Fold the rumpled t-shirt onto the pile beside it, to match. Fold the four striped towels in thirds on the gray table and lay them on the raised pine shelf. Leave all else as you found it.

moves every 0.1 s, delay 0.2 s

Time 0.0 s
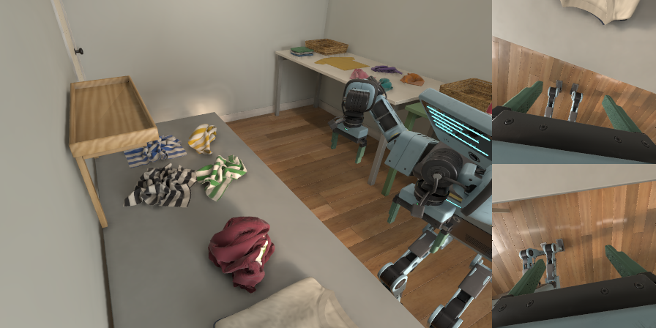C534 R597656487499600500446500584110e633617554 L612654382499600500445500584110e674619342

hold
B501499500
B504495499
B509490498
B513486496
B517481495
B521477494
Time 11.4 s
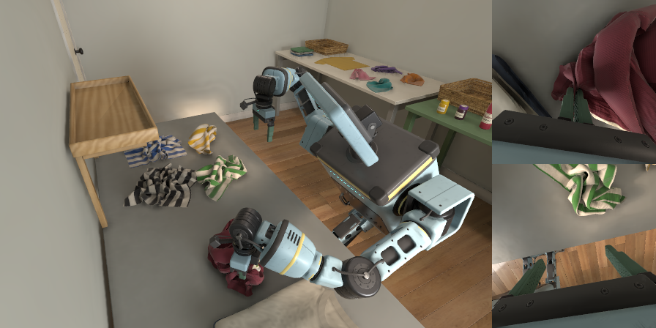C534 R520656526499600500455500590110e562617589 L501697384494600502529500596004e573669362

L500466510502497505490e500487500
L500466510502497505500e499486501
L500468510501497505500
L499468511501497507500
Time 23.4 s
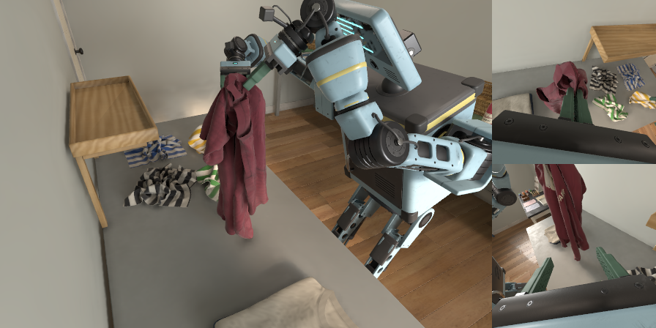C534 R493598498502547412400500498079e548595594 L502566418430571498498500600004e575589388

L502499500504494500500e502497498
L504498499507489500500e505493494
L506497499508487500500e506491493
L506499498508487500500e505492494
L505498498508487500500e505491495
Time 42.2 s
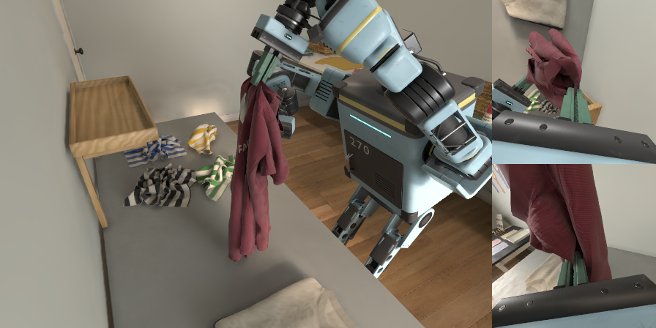C534 R512609422463530412408500538003e518586548 L509561407453587482419450468003e590560391

R492482519502492500500e518481523
R494485515501494500500
R495487512501494499500e514483511
R494485511501494499500e509492509
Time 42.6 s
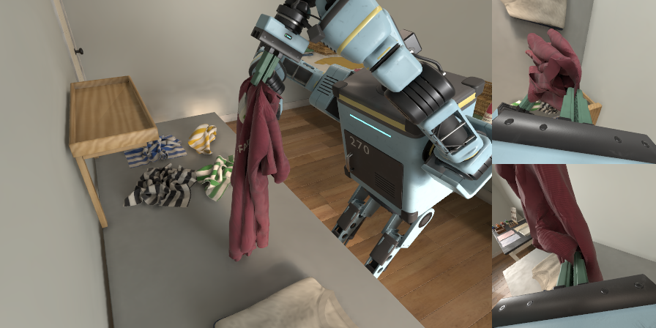C534 R507601431475532409403499526003e526578559 L509562407453587482419450468003e590560392

R495486511501495500500e502507510
R496488510501494500500
R495484512502493500500
R495479513503492500500
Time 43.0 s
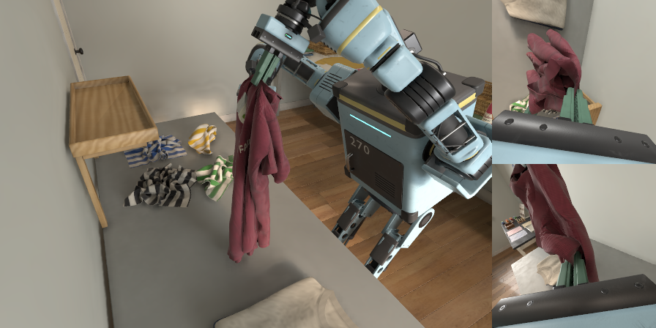C534 R505595436483534407402500518003e527579564 L509562407453587482419450468003e590560392

R496477514504492500500
R496475514504492500500
R496474513504492500500e496505497
R496474513504492500500
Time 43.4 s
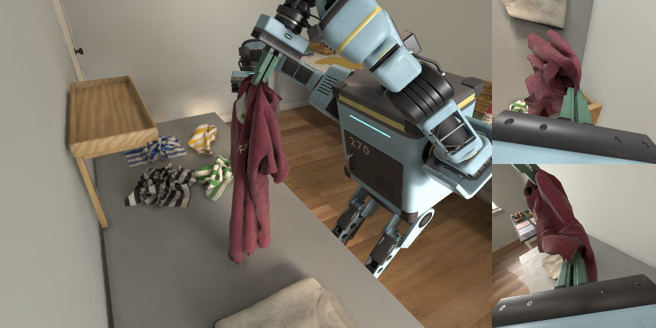C534 R503586442493538408400500507003e526584565 L509561407453587481420450468003e590560392

R495473512504492500500
R496472511504492500500
R497471509504492500500
R497470508504493500500
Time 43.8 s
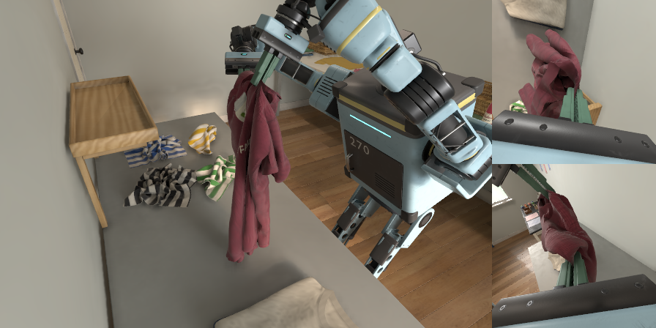C534 R501574447504543410400499495003e525582562 L509561407453587482419450468003e590560392

R498470507504493500500
R499469506504493500500
R499476504503494500500
R500488502
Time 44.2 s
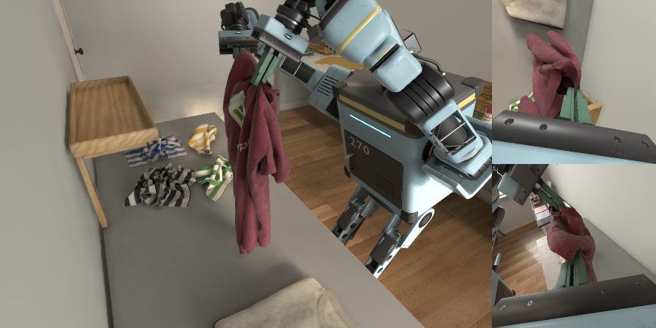C534 R500561451514549414401500484003e524576554 L509561407453587481420450468003e590560392

hold
hold
hold
hold
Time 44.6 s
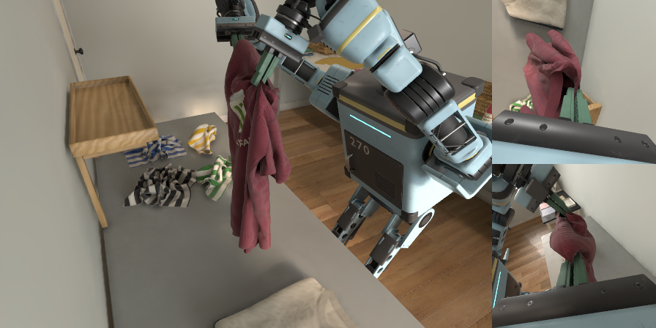C534 R500556452517550415402500480003e525574551 L509561407453587482419450468003e590560392

hold
hold
R500499500
hold
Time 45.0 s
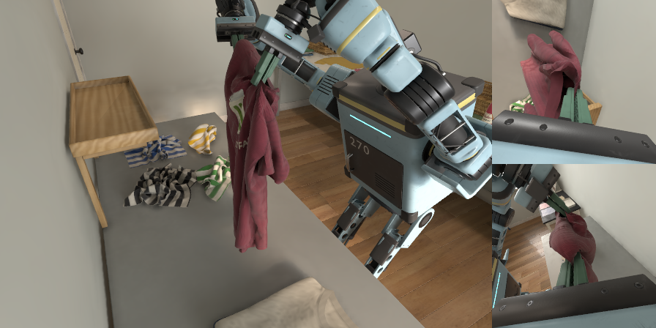C534 R500556452517550415402500480003e524574551 L509561407453587482420450468003e590560392

hold
hold
hold
hold
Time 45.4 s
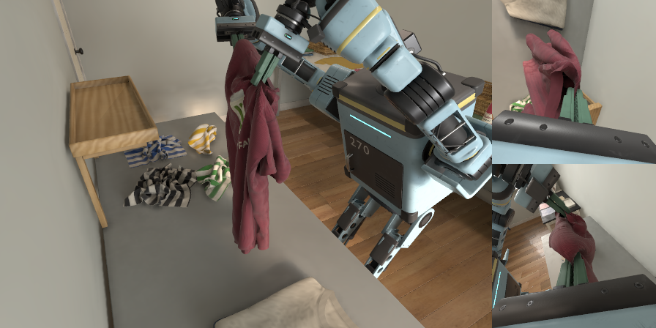C534 R500556452517550415402500480003e525574551 L509561407453587482420450468003e590560392

hold
hold
hold
hold
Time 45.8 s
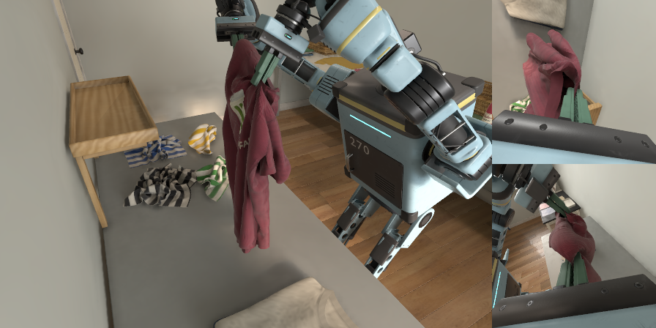C534 R500556452517550415402500480003e525574551 L509561407453587482420450468003e590560392

hold
hold
hold
hold
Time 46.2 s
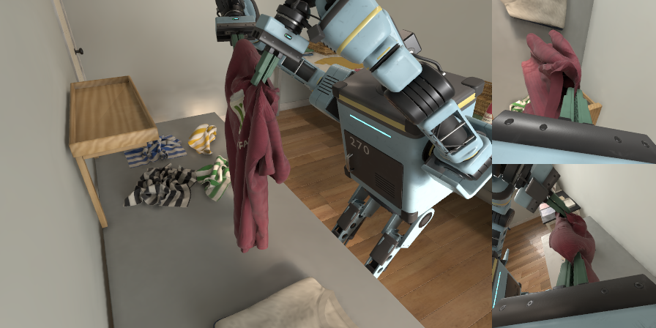C534 R500556452517550415402500480003e525574551 L509561407453587482420450468003e590560392

hold
hold
hold
hold
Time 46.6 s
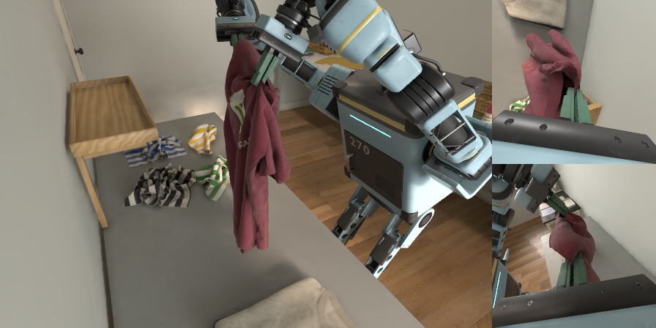C534 R500556452517550415402500480003e525574551 L509561407453587482420450468003e590560392

hold
hold
hold
hold
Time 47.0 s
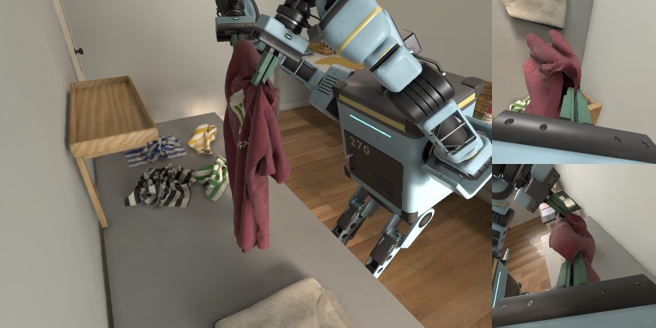C534 R500556452517550415402500480003e525574551 L509561407453587482420450468003e590560392

hold
hold
hold
hold
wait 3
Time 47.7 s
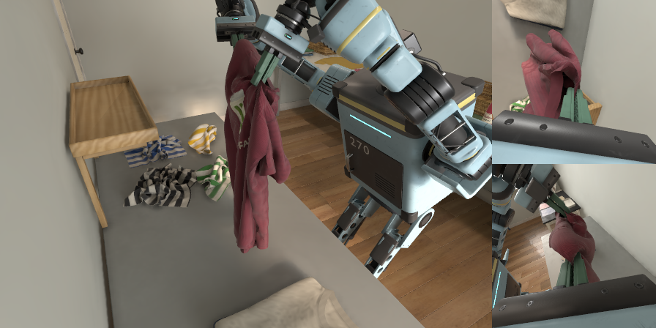C534 R500556452517550415402500480003e525574551 L509561407453587482420450468003e590560392

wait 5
L500500500500500500540
L500500500500500500540
L500500500500500500540
L500500500500500500540
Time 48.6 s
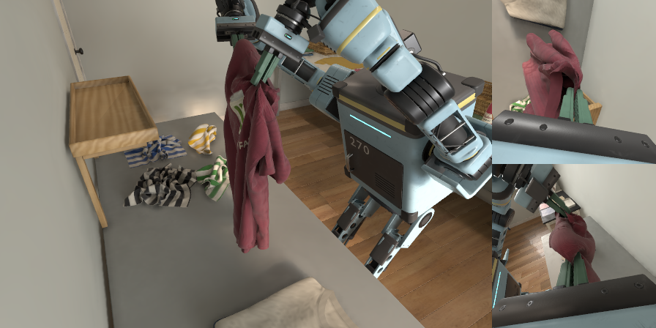C534 R500556452517550415402500480003e525574551 L509561407453587482419450468018e590560392

L500500500500500500530
hold
L500500500500500500504
R500498500 L503500497500502499500
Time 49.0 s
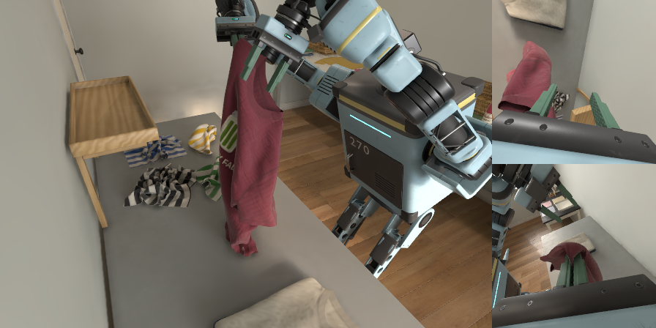C534 R500556452517550415402500480003e525574551 L509561407453587482419450468070e590560392

R500495500 L506499493501506498503
R500490500 L512498485501508497500
R500485499 L518497477501509497500e512499474
R500481499 L522496472501509497500
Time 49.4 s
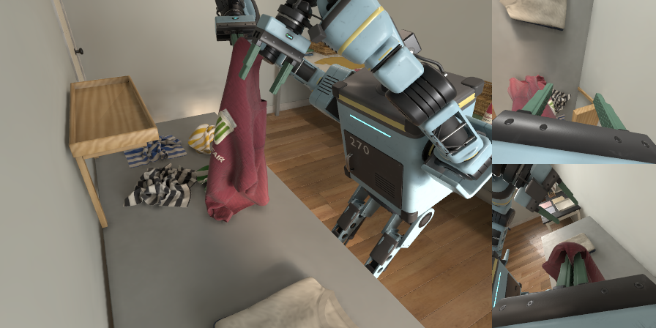C534 R500555452517550415402500480003e525573550 L510561405454588485417452473075e591561387

R501480500 L524496470501509497505
R500481500 L522497473501509497500
R499484500 L520498476500508497500
R500488500 L516499482500510498500
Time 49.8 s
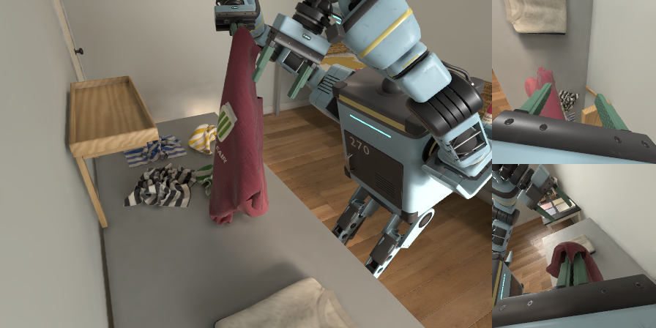C534 R500547452517550415402500480003e526569546 L520560393456590492412455484080e598562375

R500491501499499500500 L514499486499513499500
R500493500 L512500488498514499500
R500493499499499500500 L511502490497514500500e511501486
R501493499499499500500 L511503491497514500500e515500485
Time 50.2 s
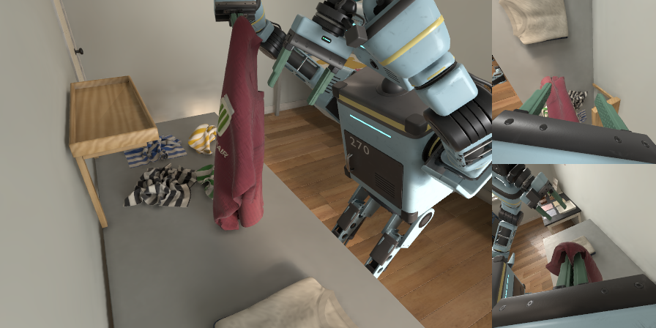C534 R500542452518550415402500479003e527566543 L527559386457590498410457499080e602564367

R501493499 L512503491498515500500e514501486
R501493499500499500500 L511504492498515500500
R501495499500498500500 L510506491498514500500
R501493499 L510504493497514500500
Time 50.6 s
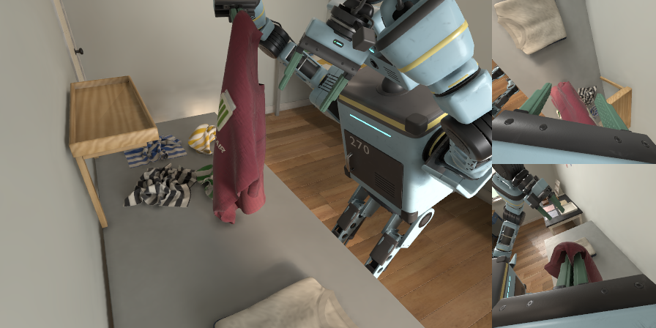C534 R500539451519549415402500478003e527565540 L532561382458591504412458520080e608565361

R501495499499499500500 L511505493497515500500
R501494499 L510506494498515500500e511502489
R500495500499499499500 L510506493498515500500e512501490
R500497500 L510506494498514500500e509504491
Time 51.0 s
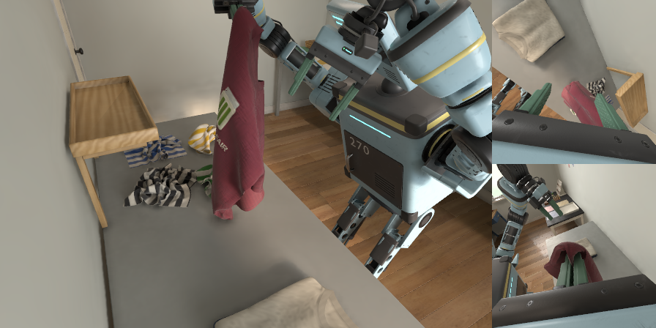C534 R501537451521549415403500476003e528564538 L536563379459591509419459541080e611567356

R499499500 L509508494498514499500e505507492
R501497500499500500500 L508506495497515500500
R501497501 L508506495497515500500
R500499501499500500500 L508508495498514500500e507503493
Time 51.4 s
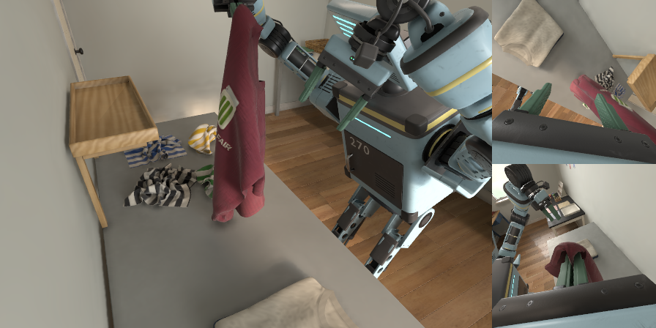C534 R501536451522548415403500476003e528563538 L540566377462591515429461559080e614569353

R500498501 L507507495498514500500e509501494
R500498501499500500500 L506506495498515500500e506504495
R499498501499499500500 L505507495497515500500
L505507495497514500500
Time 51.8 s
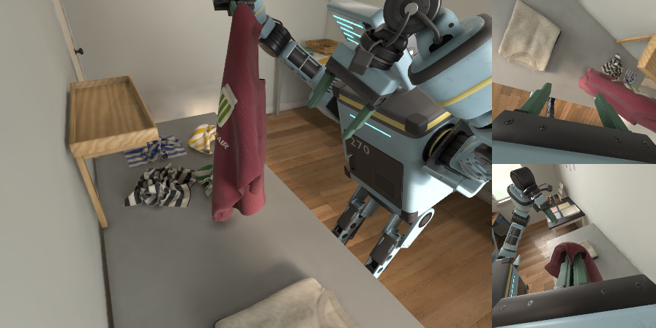C534 R501535451521547414403500476003e528563538 L544569374465592519444463574080e617571350

L505506495498514500500e506500497
L504506495498514502500e509500496
R501500500499500500500 L502504496498512506500
L501505496498511509500
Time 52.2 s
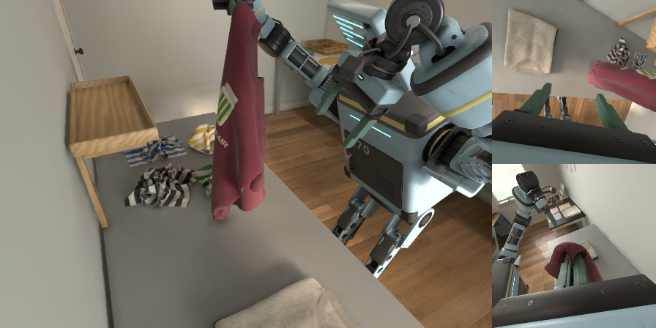C534 R500535451522547414403500475003e528564537 L546572372469592523462466586080e619572348

L501504496499512510500
L501505495499512510500
L501505495499511509500
L501504496498511509500
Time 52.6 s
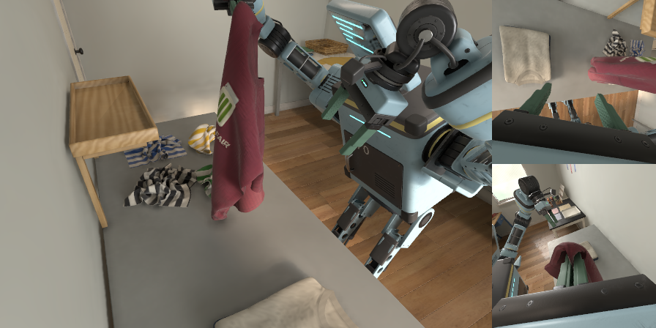C534 R501535451522546414403500475003e528564538 L546574371462589527483465592080e623577344

L501505497498511510500
L501505497499512510500
L502505496499512509500
L501504496499511509500
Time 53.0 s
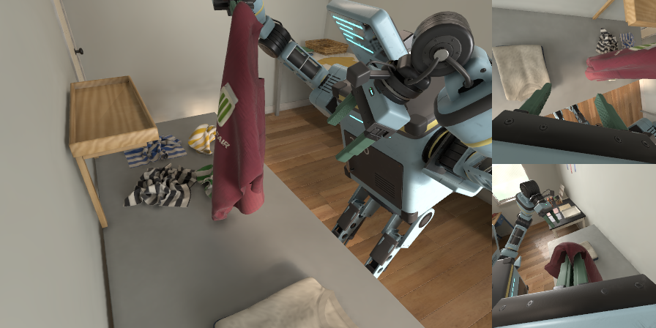C534 R501535451522546414403500475003e528564538 L546576369454583531503467594080e627583340

L501504497499511510500
L501505498499511510500
L502505498498512509500
L501505497498512509500
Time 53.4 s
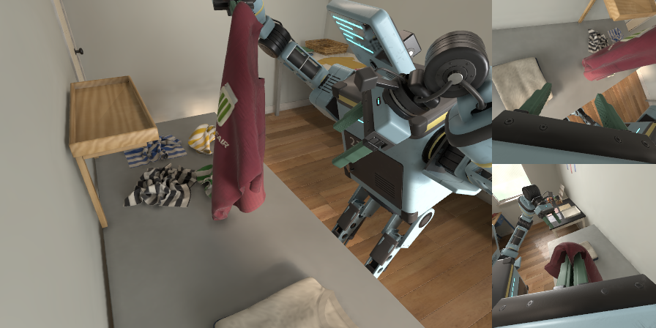C534 R501535451522546414403500475003e528564538 L547578367449577538524471593080e631589337

L501504498499511510500
L501504498499511510500
L501505499499512510500
L501505499499512509500
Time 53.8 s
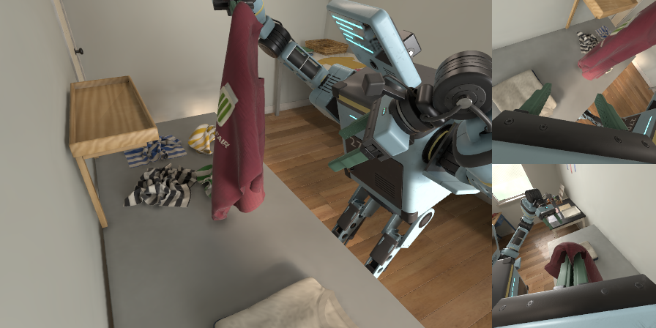C534 R500535451522546414403500475003e528564538 L547580367445571545543478588080e633594335

L501505499498511509500
L501505499498511510500
L501505500499511510500
L501505500499512509500
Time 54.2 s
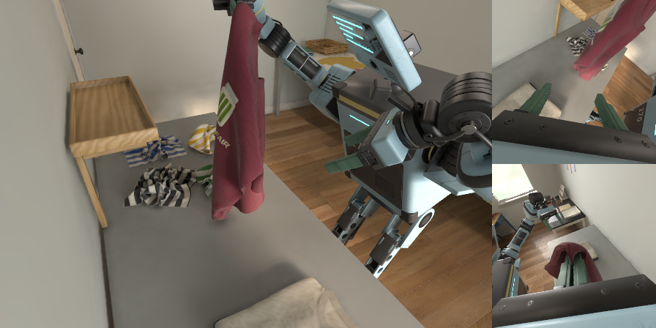C534 R500535451522546414403500475003e528564538 L548582366444564552560488579080e635599333

L501504500499512509500
L500503500499508507500
hold
L501501501500501501500
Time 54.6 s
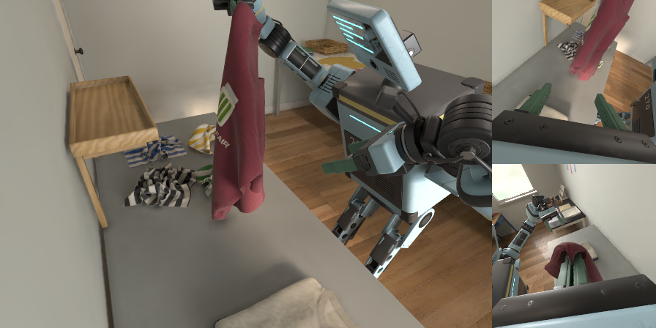C534 R501535451522546414403500475003e528564538 L548584366445558561574499568080e636603332

hold
L500500500
hold
hold
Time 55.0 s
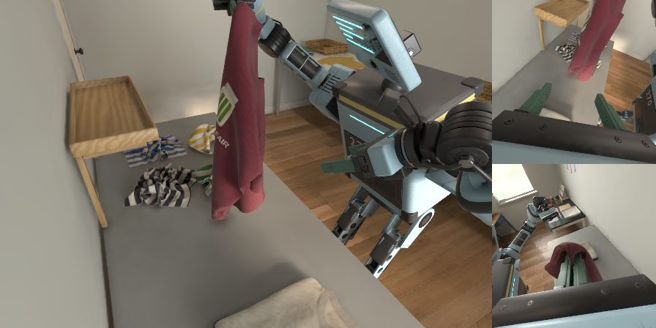C534 R501535451522546414403500475003e528564538 L548584366445557561575500566080e636604332

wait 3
R498498500499505500500 L496503513501497501500e505501499
R496497500498509500500 L493506525502495502497e505501499
R495497501497511500500 L492507531502494503500
R495497500496511501500 L491506531502494504500
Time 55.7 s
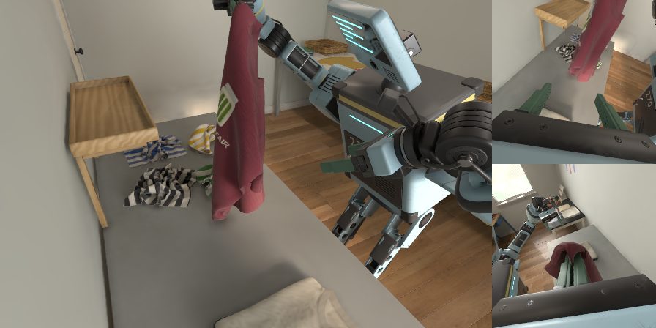C534 R500535451518545413402500480003e528564541 L547585370443556560573500569080e637604332

R494498500497511501500 L491509531502494503500
R494496500497511501500 L491508530503494503500
R495497500497511501500 L491507530503494503500
R495497500497511501500 L491507530503494503497
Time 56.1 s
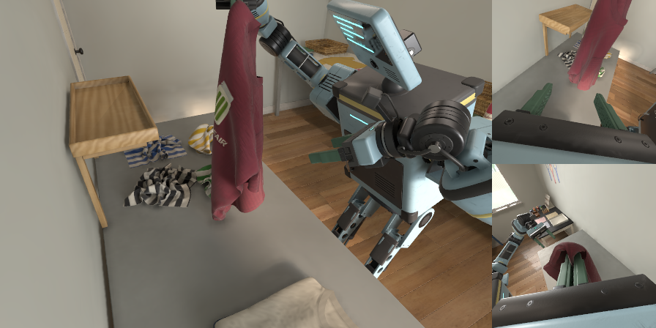C534 R498533451503541409400498496003e530564547 L543588383435551556566501575077e637606332

R495496500496512500500 L491507531502494503500e495496501
R494497501496512500500 L492507530502494503500
R495497501497511501500 L492506530502494504500
R495497500497511501500 L492507530502494504500
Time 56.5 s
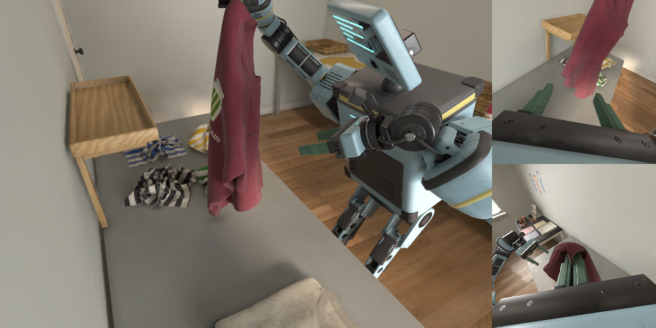C534 R495532451487537408401498513003e532563552 L539591396428546552559502581074e634604333

R495497500497511501500 L491507530503494503500
R495497501497511501500 L491507530503494503497
R495497502497511500500 L492507530502494503500
R495497501497511500500 L492508529502493503500
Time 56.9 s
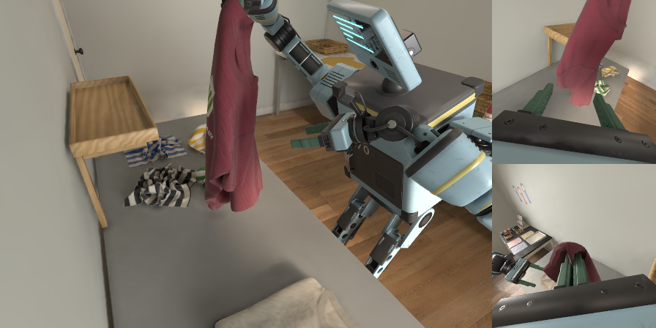C534 R493531451472533410404498529003e535561556 L535594409421540547551501586074e627603335

R495497501497512501500 L491507529503493503500
R495497501497512501500 L491507529503494503500
R495497501497511501500 L492507529502494503500
R495497501497510501500 L492506528502494503500e470500517
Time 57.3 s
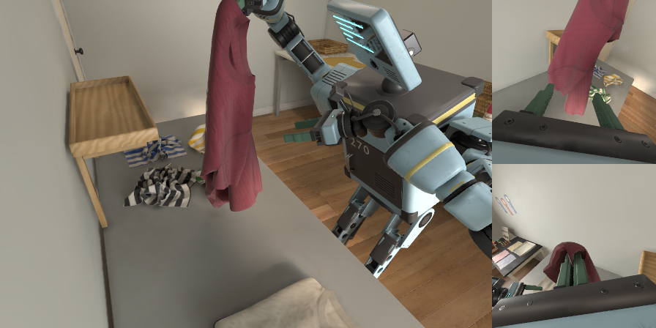C534 R491530452457529415411499545003e539558558 L531598422415535540543501590071e615604339

R497498501498507500500 L495504518502496502500
hold
hold
hold
